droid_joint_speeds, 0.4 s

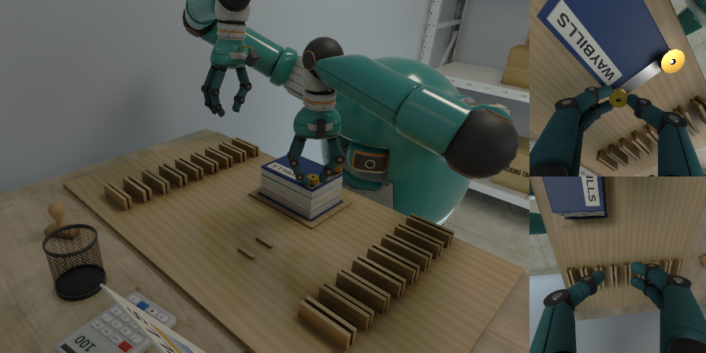R joints 143 83 -74 118 122 -102 70, 396 -198 204, 10 0 -99, 99 1 10, 35, tips 0 -27 146, 12 26 146, -12 25 146. L joints 125 50 -62 117 -69 100 -122, 370 36 114, 1 1 -100, -75 66 0, 17, tips 0 20 145, 12 -15 147, -12 -13 146. Torso joints 375. Base. Camera 962 488 512, -62 -62 -48, -71 70 2

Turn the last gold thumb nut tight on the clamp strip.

[-0.01, 0.00, 0.00, 0.00, -0.01, 0.01, 0.00, 0.71, 0.000, 0.000, 0.000, 0.000, 0.000, 0.000, 0.000, 0.000, 0.000, -0.13, -0.05, 0.14, 0.00, -0.06, 0.11, -1.65, 0.84, 0.000, 0.022, 0.006, 0.000, -0.026, 0.008, 0.000, -0.019, 0.004, 0.002, 0.000, 0.000, 0.000]
